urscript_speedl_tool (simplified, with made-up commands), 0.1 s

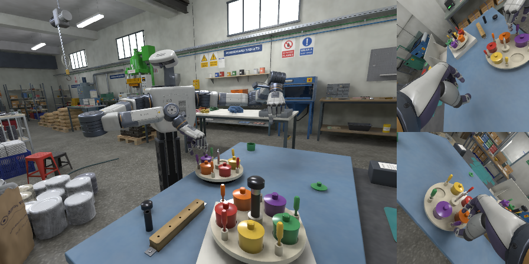R -16 297 842, 5 100 -3, 96 -6 -29, 29, tips 15 16 124, 15 77 126, 7 44 73, -10 39 63, -22 40 57. L 338 177 898, 1 100 -1, 38 0 93, 20, tips 15 -22 124, 15 -72 125, 6 -43 74, -10 -40 66, -21 -39 60. Base. Camera 416, -1 23 97, 100 5 0

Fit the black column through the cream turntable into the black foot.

right: speedl(in_tool([-0.115, -0.012, -0.081, 0.03, 0.02, 0.00]), a=5)
right: rq_move(183)
right: set_thumb([0.000, 0.000, 0.000])
right: set_index([0.000, 0.000, 0.000])
right: set_middle([0.000, 0.000, 0.000])
right: set_ring([0.000, 0.000, 0.000])
right: set_little([-0.004, 0.000, 0.012])
left: speedl(in_tool([0.000, 0.000, 0.000, 0.00, 0.00, 0.00]), a=5)
left: rq_move(202)
left: set_thumb([0.000, 0.000, 0.000])
left: set_index([0.000, 0.000, 0.000])
left: set_middle([0.000, 0.000, 0.000])
left: set_ring([0.000, 0.000, 0.000])
left: set_little([0.000, 0.000, 0.000])
set_base([0.000, 0.000, 0.00])
